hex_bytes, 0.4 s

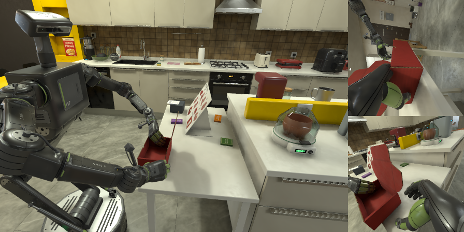R -75 541 623, -19 65 74, 95 -7 31, 63, tips 15 8 125, 21 85 125, 4 85 125, -12 86 122, -28 88 109. L -63 630 927, 65 69 -31, 26 19 95, 4, tips 10 -33 123, 19 -51 124, 3 -52 125, -13 -53 122, -27 -57 109. Base. Camera 1394, 1 43 90, 100 -2 0

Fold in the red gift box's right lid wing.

79D8F37BC69DA79A30591800800800800800800800800800800800800800800800800800800800800800FFF800800800800800800800800800800800800800800800800800800
